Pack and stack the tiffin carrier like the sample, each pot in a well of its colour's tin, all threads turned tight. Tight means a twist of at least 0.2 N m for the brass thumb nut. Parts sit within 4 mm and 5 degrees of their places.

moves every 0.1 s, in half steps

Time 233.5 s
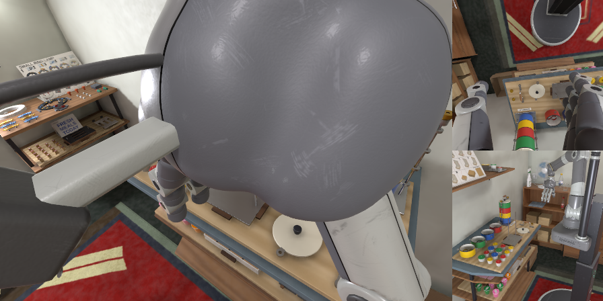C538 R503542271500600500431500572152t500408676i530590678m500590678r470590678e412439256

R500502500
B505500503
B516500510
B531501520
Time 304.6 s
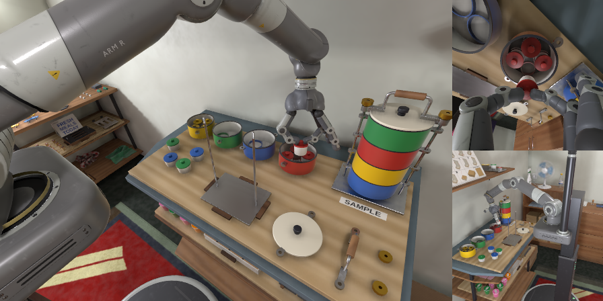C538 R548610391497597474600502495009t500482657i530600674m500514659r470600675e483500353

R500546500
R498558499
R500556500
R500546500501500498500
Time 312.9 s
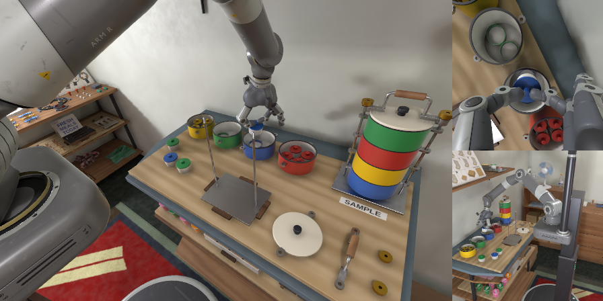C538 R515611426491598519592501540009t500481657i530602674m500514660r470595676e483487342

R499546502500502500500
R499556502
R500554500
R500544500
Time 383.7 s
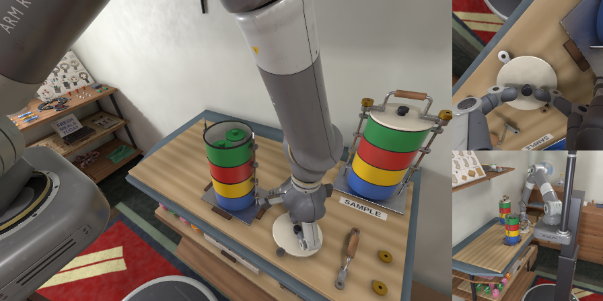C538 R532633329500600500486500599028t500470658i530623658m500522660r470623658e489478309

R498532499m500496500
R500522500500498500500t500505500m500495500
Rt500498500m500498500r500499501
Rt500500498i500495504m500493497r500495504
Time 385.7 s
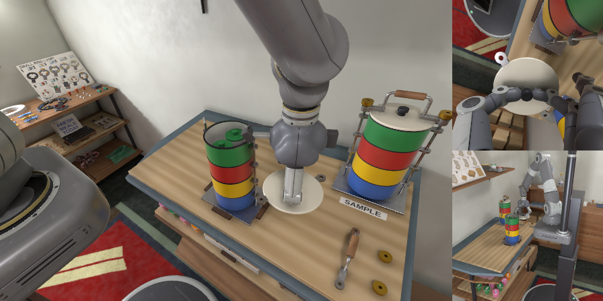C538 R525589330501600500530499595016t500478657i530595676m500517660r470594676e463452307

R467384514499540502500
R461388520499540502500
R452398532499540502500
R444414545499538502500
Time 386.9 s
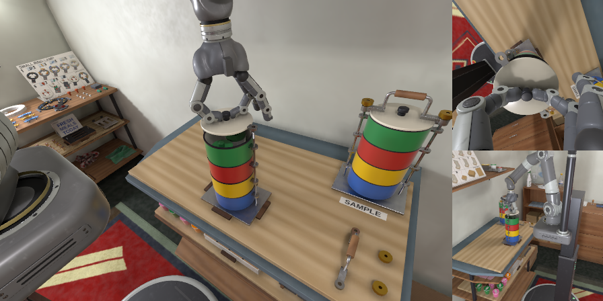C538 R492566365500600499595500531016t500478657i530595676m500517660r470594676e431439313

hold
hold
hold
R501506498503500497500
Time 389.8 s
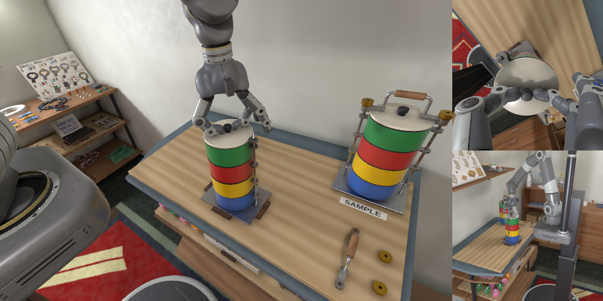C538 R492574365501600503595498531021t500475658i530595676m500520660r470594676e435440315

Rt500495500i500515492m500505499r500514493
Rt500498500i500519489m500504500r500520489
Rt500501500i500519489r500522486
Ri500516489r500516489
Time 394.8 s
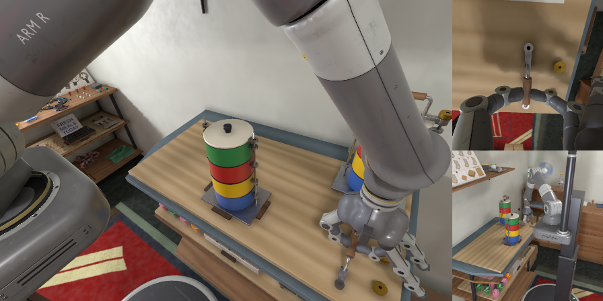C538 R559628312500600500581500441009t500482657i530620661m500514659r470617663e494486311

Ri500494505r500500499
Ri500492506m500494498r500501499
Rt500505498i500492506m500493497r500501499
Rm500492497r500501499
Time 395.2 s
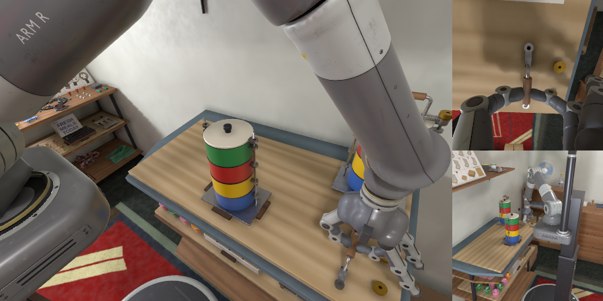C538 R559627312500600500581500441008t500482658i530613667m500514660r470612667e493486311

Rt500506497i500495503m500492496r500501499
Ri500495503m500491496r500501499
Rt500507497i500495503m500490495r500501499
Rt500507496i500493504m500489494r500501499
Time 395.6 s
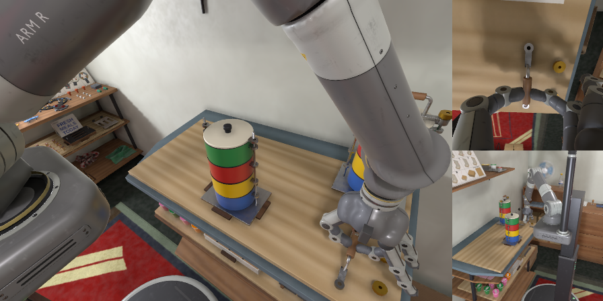C538 R559627312500600500581500441008t500482658i530607670m500514660r470608670e493485311

hold
R500502500t500508496i500494503r500502499
R500490500i500494503
R498474501500498500500
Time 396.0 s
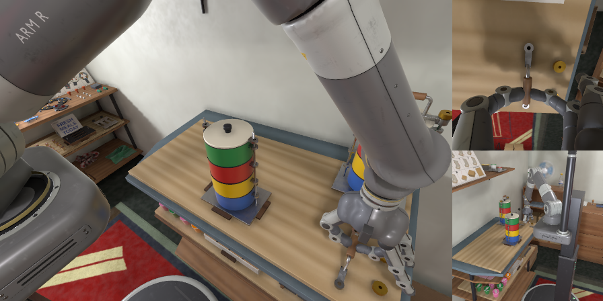C538 R559627312500600500581500441008t500483658i530600674m500514660r470606672e493485311

R492444508500492500500i500495502m500488494r500502499e474454491
R483420518500486500500
R470406527500476500500
R458406538499466502500
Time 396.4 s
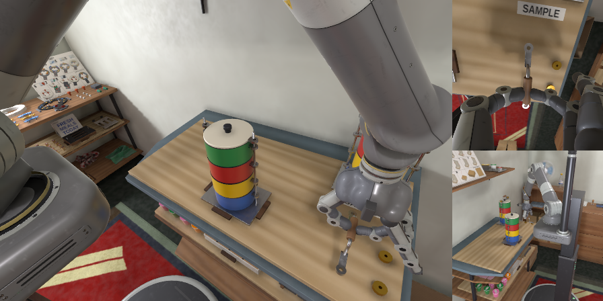C538 R555610315501600500587499451008t500483658i530595676m500514660r470608671e485472310

R452408547499462502500
R447414550499460502500
R444416553499458502500
R441418554499458502500
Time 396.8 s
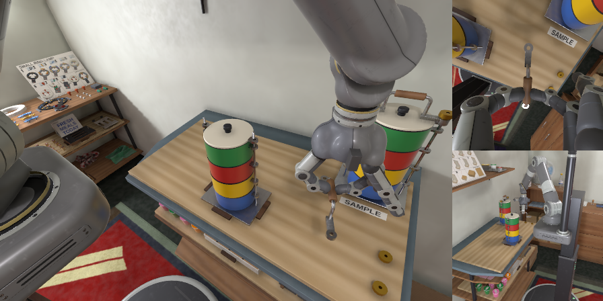C538 R545592325501600500597499476008t500483658i530595676m500514660r470608670e470458311

R439420554499460502500
R440422552499462502500
R436422553501460502500
R431426554501460502500
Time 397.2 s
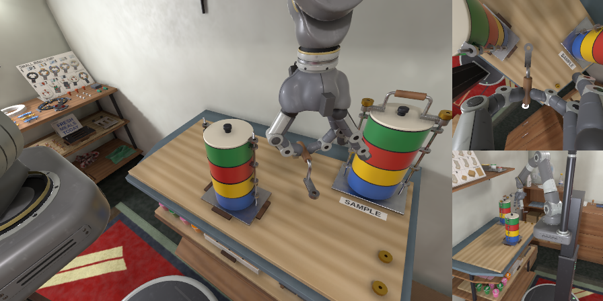C538 R530572339501600500599499511008t500483658i530595676m500514660r470608670e454447311

R427430552499456502500
R421436553499450502500
R415444553499444502500
R410456554499442502500
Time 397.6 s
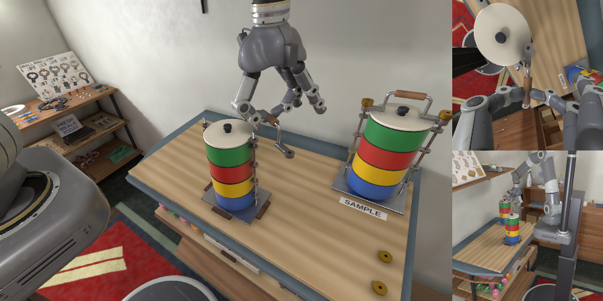C538 R513557350501600500588499547008t500483658i530595676m500514660r470608670e437440309

R410474556499442502500
R412490556499446502500
R429502545499460502500
R454510531499474502500
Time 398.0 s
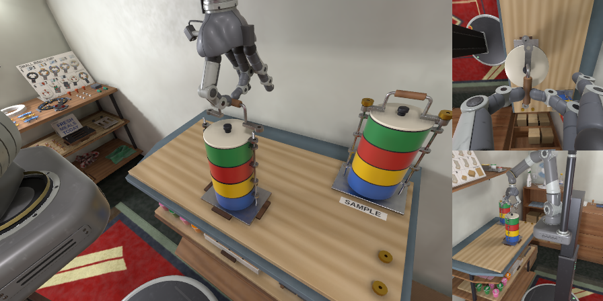C538 R495553362501600500564499577008t500483658i530595676m500514660r470608670e426437309

R479510515501488502500
R495506505
hold
hold
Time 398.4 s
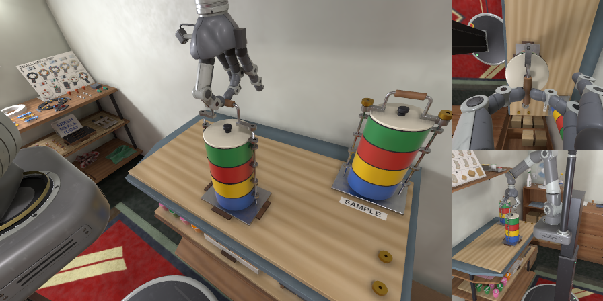C538 R492555364500600501559499581008t500483658i530595676m500514660r470608670e426437309

R502506501
R502510501501500498500
R502512501
R500510500
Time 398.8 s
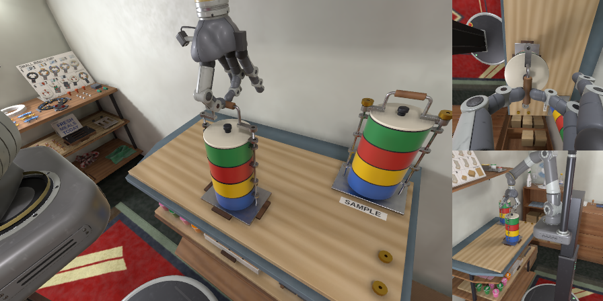C538 R492556364501600501559499581008t500483658i530595676m500514660r470608670e427437309

R500510500
R500510500502500501500
R500510500
R501510498
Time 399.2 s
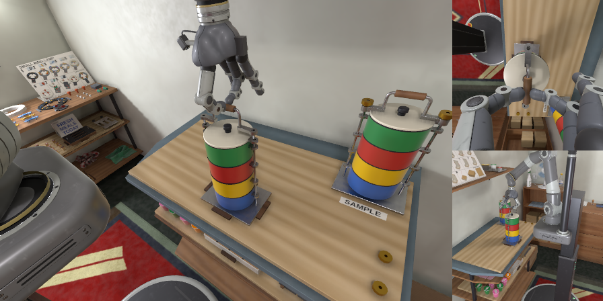C538 R492558364501600502559498581008t500483658i530595676m500514660r470608670e428437309

R500508500
hold
hold
hold
R500508500
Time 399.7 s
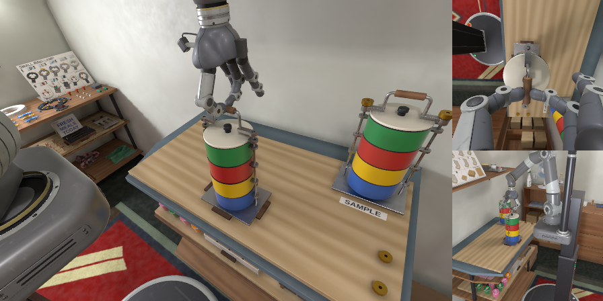C538 R492559364501600502559498581008t500483658i530595676m500514660r470608670e428438310

R498516499
R500520500
R500516500
R500510500
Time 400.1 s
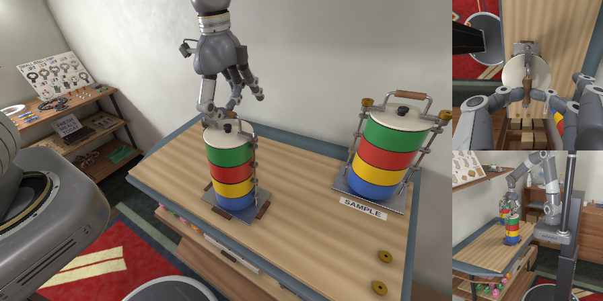C538 R492562364501600502559498581008t500483658i530595676m500514660r470608670e430438310

R498506499
hold
hold
R500502500
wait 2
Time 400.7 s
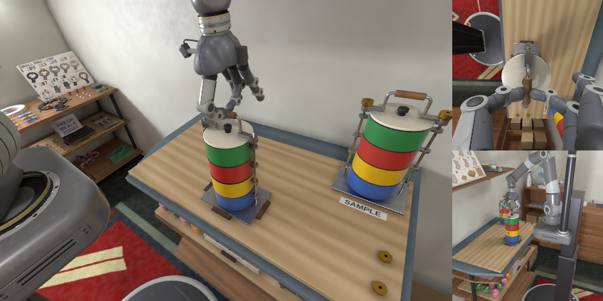C538 R492562364501600502559498581008t500483658i530595676m500514660r470608670e430438310

Rt500507496m500487492
Rt500506497m500489494
R500504500t500502499m500495498
R498506499t500499500m500501500
Rt500498500m500502500
Rt500496500m500504500
Rt500495500m500505500
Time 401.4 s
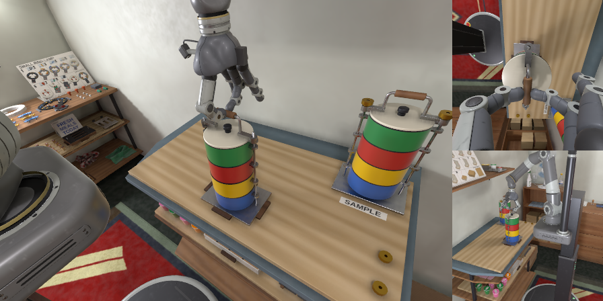C538 R492562364501600502559498581012t500481658i530595676m500516660r470608670e430438310

Rt500492500i500512494m500508500r500507495
Rt500495500i500520489m500506500r500509494
Ri500520488r500508494
Ri500516489m500501500r500507495
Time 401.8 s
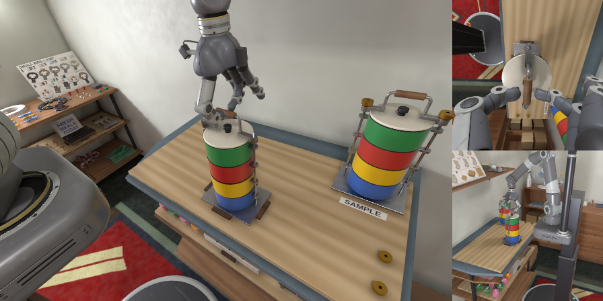C538 R492562364501600502559498581024t500475658i530612667m500523660r470615665e430438310

Ri500512491r500505496
Ri500508493r500505496
Ri500505496r500507494
hold
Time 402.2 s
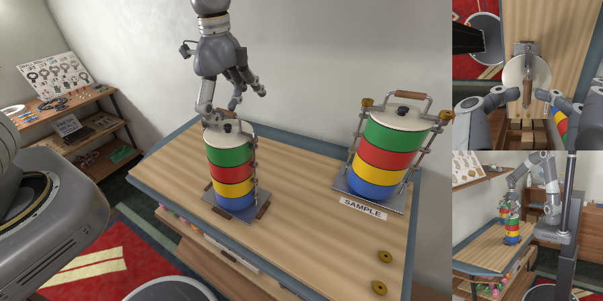C538 R492562364501600502559498581025t500475658i530623659m500523660r470620662e430438310

Ri500504496
R502502501t500498500i500502498m500502500
R517488490500498500500t500495500m500505500
R540472474498494499500i500503497
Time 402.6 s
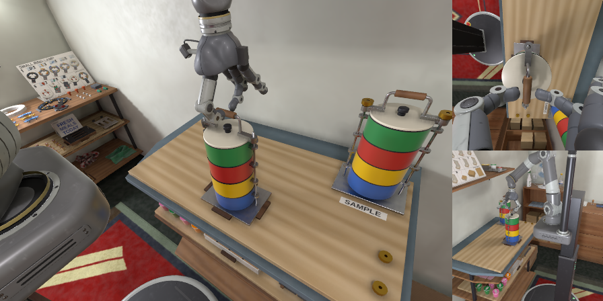C538 R494561363501600502559498581028t500473658i530622659m500525660r470624657e430438310

R566464458500492500500
R586466445499490502500
R600484439498490501500
R606506440498492499500
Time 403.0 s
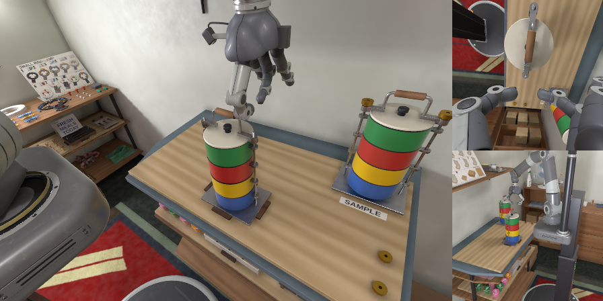C538 R508554353501600501553499585035t500470658i530622659m500528660r470624657e435439309

R604530446500492500500
R603546452500490500500
R597564458499492498500
R590578461499494498500
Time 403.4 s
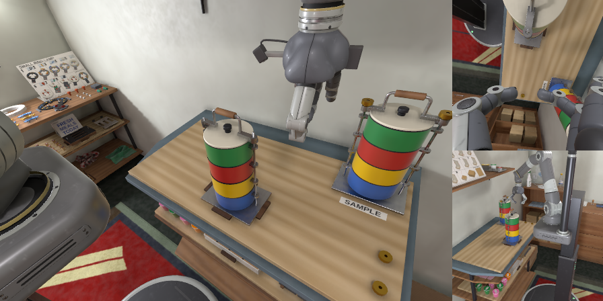C538 R534563340499600501547500588035t500470658i530622659m500528660r470624657e454447309

R579586462501494498500
R573592460501494498500
R568596459
R565598460e571560484
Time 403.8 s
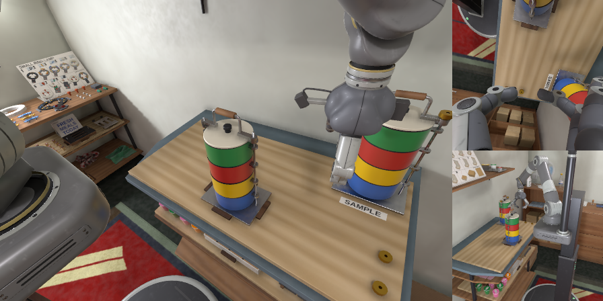C538 R551583330499600500543500590035t500470658i530622659m500528660r470624657e473460308

R563600459
R563600459501498496500
R561602461
R559602460
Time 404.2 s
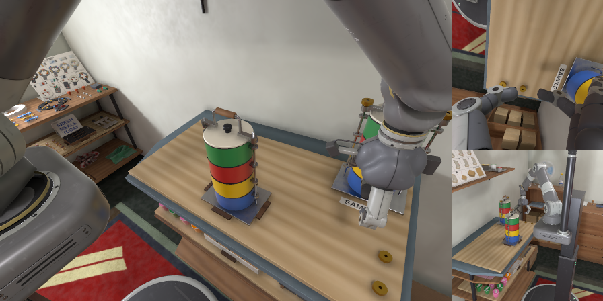C538 R565605321499600500542500591035t500470658i530622659m500528660r470624657e489477304

R559600460499500498500
R559598460
R546582469
R531560479
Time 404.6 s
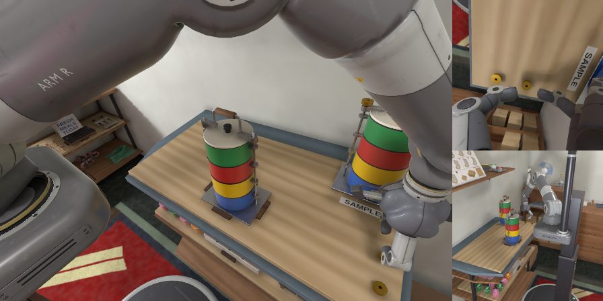C538 R577626312499600500542501591035t500470658i530622659m500528660r470624657e500498301

R517532490
R505512497
hold
R499502502
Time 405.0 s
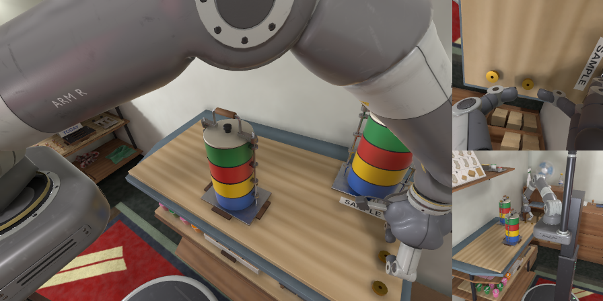C538 R579630310500600500542500591035t500470658i530622659m500528660r470624657e501502300

hold
R499520502
R500538500t500505500i500502498m500497500
R502546501t500507500m500495500
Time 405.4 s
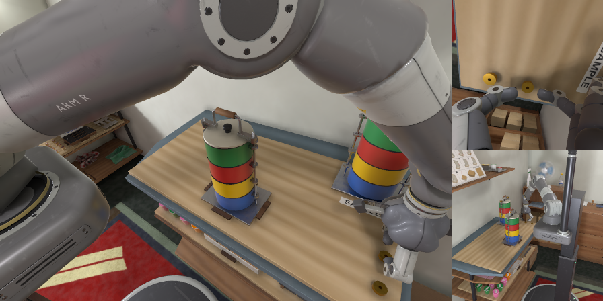C538 R579634310500600500542500591034t500470658i530622659m500528660r470624657e502505301

R502544501m500495500
R500530500m500495500
Rt500497500m500495500
Rt500497500m500500501
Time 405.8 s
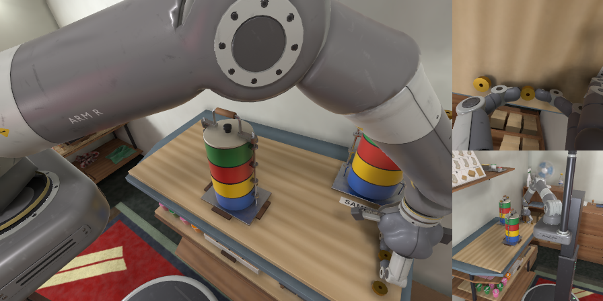C538 R579639310500600500542500591024t500476658i530621660m500523660r470624657e503509301

R498506499t500499499i500502498m500498499r500499501
Rt500502499i500498501m500495498r500495504
Rt500504499i500494505m500494498r500491508
Ri500491507
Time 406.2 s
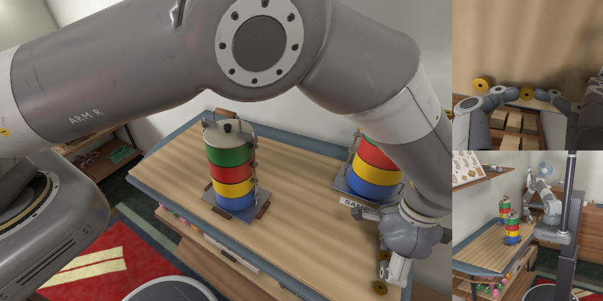C538 R579639311500600500542500591022t500474657i530620661m500520659r470621661e503509301

Rt500504499i500491507r500492506
Ri500491507m500495498r500492506
Ri500492506r500492506
Rt500504499m500494498r500492506
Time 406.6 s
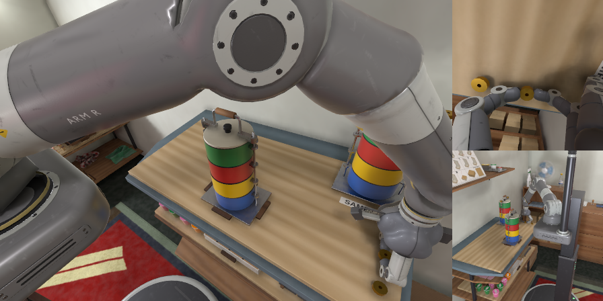C538 R580639311501600502542498591021t500475657i530616665m500520659r470616664e503508300

R495500496t500508497i500495504m500488495
R492490498t500512495m500482491r500493505
R479472507i500494504
R464452519498496501500t500512495m500482491r500496503
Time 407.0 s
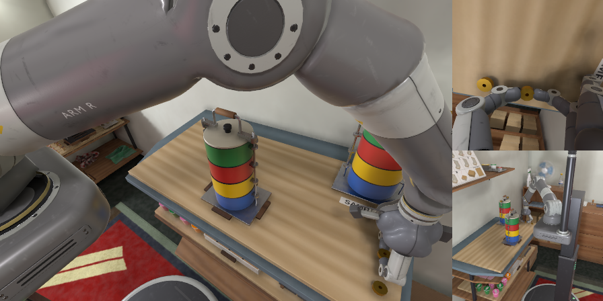C538 R577636311500600501542499591019t500477657i530610669m500519659r470610669e502504300

R448428529r500496502
R433416533499496502500i500501499
R428410534499496502500
R428410536499496502500t500511494m500481490r500495502
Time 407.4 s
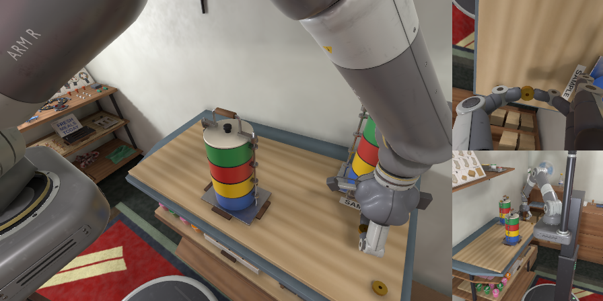C538 R566621317501600500539499592019t500477658i530604673m500519659r470606671e493483303

R425410537499494502500r500494503
R423412537499492502500r500493504
R421416538499490502500r500493503
R419418538499490504500
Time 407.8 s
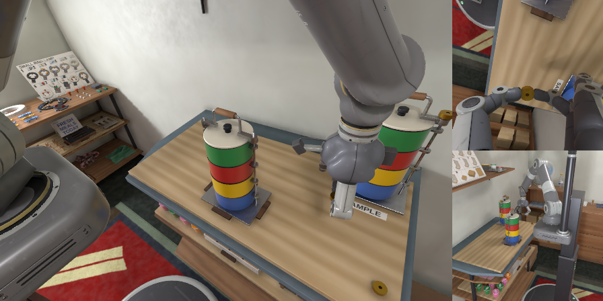C538 R549600326502600500535499594019t500477657i530602674m500519659r470599674e477463306

R420420542499488504500
R420424548499486502500
R419426552499488502500
R418428556499492502500
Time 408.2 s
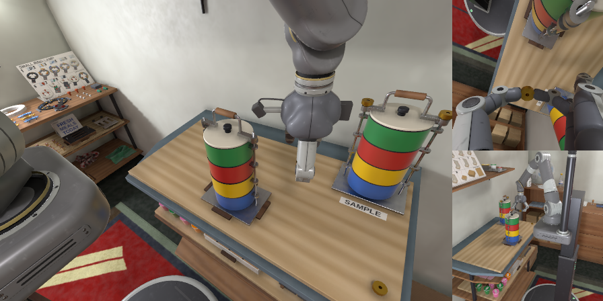C538 R529581337501600500525500597019t500477657i530602674m500519659r470595676e459449308

R419434560501494502500
R418442562501494504500
R431460554
R449476540499498502500
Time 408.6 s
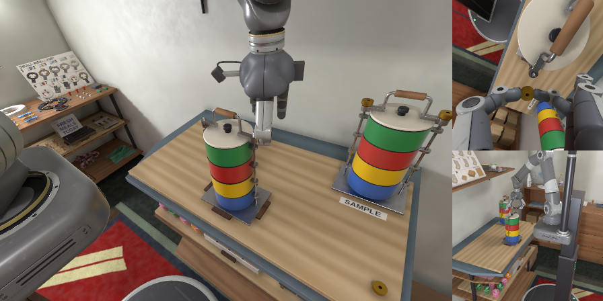C538 R514569349501600500521500598019t500478657i530602674m500519659r470595676e443442310

R473490524
hold
R500502500
hold
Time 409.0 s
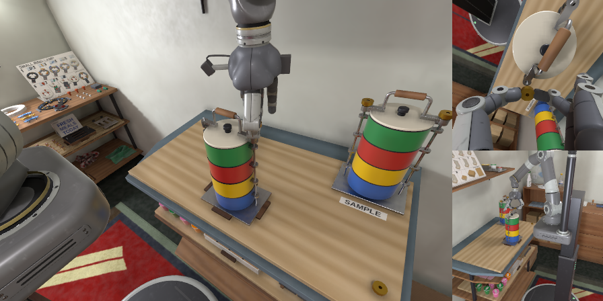C538 R509566353500600500521500598019t500478657i530602674m500519659r470595676e441441310

hold
R496504501
R494506500
R492508500
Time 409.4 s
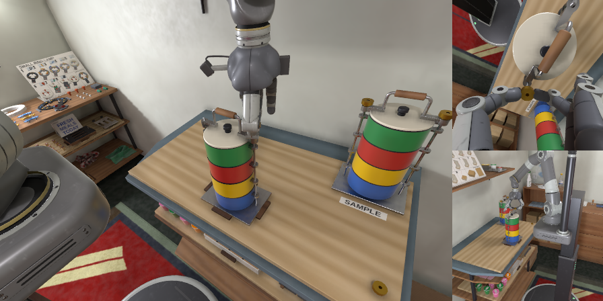C538 R508567353500600500521500598019t500478657i530602674m500519659r470595676e441441310

R494510500
R498512501
R500512500
R500512500
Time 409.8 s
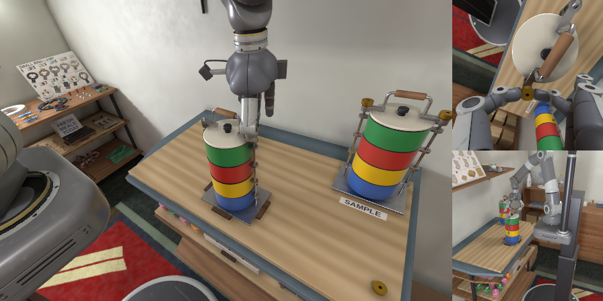C538 R507569353500600500521500598019t500478657i530602674m500519659r470595676e441441310

R498514499
R498514499
R500512500
R500508500
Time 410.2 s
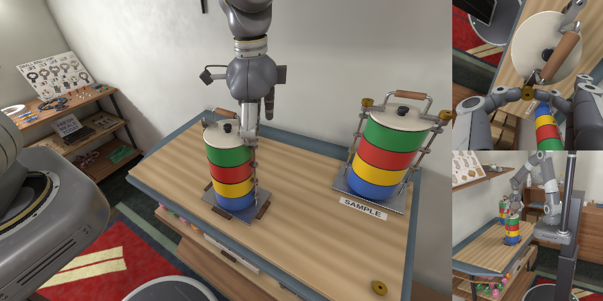C538 R507571353500600500521500598019t500478657i530602674m500519659r470595676e443442311

hold
hold
R500504500500542500500t500510495m500482491r500499500
R500504500500584500500t500509496m500484493
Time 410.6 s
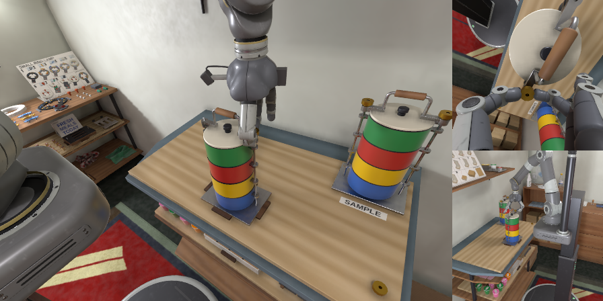C538 R507572353500600501534500594019t500477657i530602674m500519659r470595676e443442311

R500502500498598499500m500485493
R500502500500602500500
R500504500500602500500t500508496e495498503
R500504500500598500500m500486494
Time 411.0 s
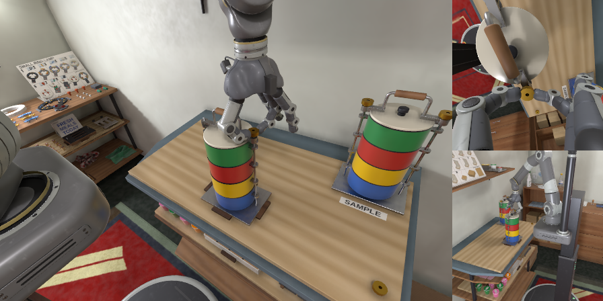C538 R507571353500600500590500543019t500477657i530602674m500519659r470594676e441442313

R500504500500584500500t500505497i500504498m500491496
R500504500500546500500t500501499i500501499m500498499
R500504500500500500500t500499500i500499500m500501500
R500504500500448500500t500498500i500499501m500502500
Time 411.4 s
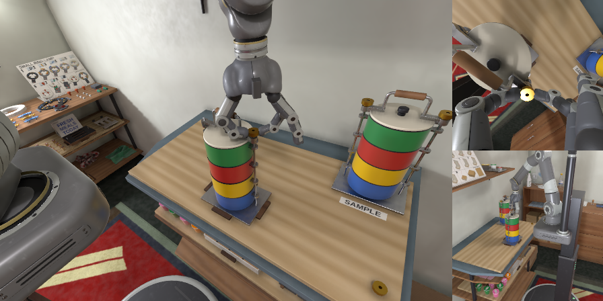C538 R507572353500600500600500509021t500476657i530603673m500520659r470594676e441441314

R499502502500412500500t500497500m500503500
R499502502500402500500t500497500
R500502500500400500500i500503498m500502500r500506498
R500502500500400500500t500498500
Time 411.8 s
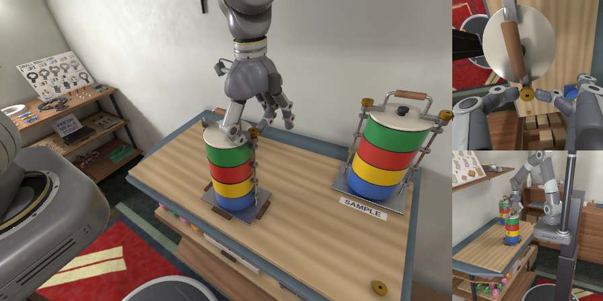C538 R507572353500600500569499573027t500473657i530603673m500523660r470595676e442442312

R499502502500400500500t500502500i500513491m500500501r500520489
R499502502500398500500t500503500i500520485m500498500r500526483
R500502500500400500500t500507498i500513490m500491496r500518488
R500502500500440500500t500502500i500510491m500497499r500512491
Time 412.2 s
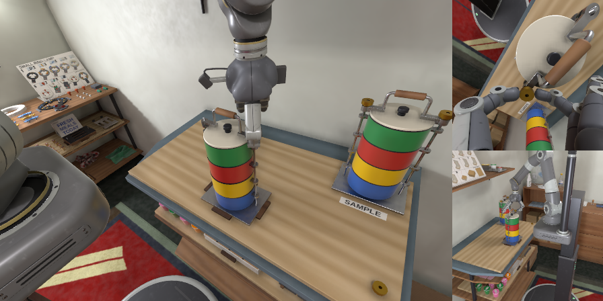C538 R507572353500600501497499600024t500475657i530620661m500521659r470621661e443442310

R500502500498520499500t500506498i500501499m500491496r500501499
R500502500498580499500t500509496i500498501m500487493r500497502
R502502501500600500500i500495504m500487494r500493505
R502502501500602500500t500509496i500494505r500492506
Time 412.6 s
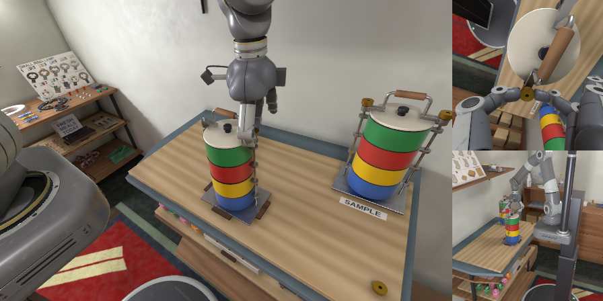C538 R507572353500600500538500592019t500477657i530614666m500519658r470614666e443442312

R502502499500602500500t500508497i500496503m500489496r500496503
R501502498500602500500t500507498i500497502m500491497r500499501
R501502498500602500500t500506498i500497502m500492497
R501502498500600500500t500505498m500493497e494498500
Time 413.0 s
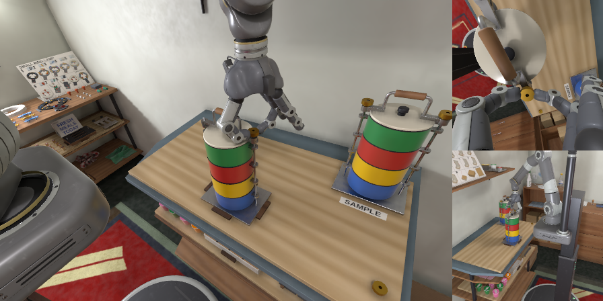C538 R507572353500600500593500537020t500477657i530609669m500520659r470608670e441442314

R501502498500572500500t500502499i500501500m500496499r500499500
R501504498500530500500t500500499i500502499m500499500
R500504500500478500500t500498500m500501500
R500502500500430500500t500497500m500503500r500499501
